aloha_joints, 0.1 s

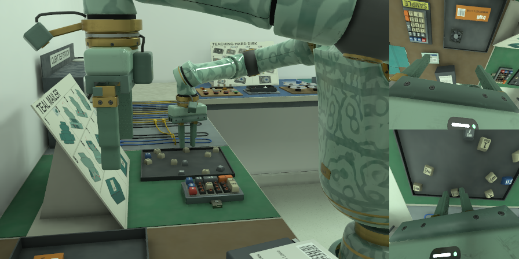R joints 71 58 -71 106 107 -106 -33, 479 -308 35, 1 0 -100, 93 37 1, 25. L joints 119 49 -97 71 142 -124 65, 575 385 257, 0 0 -100, 0 -100 0, 110. Torso joints 268. Base. Camera 495 866 408, -3 -96 -27, -100 3 0
[2.069, 0.862, -1.698, 1.230, 2.485, -2.171, 1.128, 1.00, 1.246, 1.017, -1.241, 1.844, 1.872, -1.851, -0.576, 0.23, 0.268, 0.000, 0.000, 0.000]

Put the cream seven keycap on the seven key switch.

[2.069, 0.863, -1.698, 1.231, 2.485, -2.171, 1.128, 1.00, 1.221, 1.009, -1.241, 1.830, 1.838, -1.823, -0.597, 0.23, 0.268, 0.000, 0.000, 0.000]
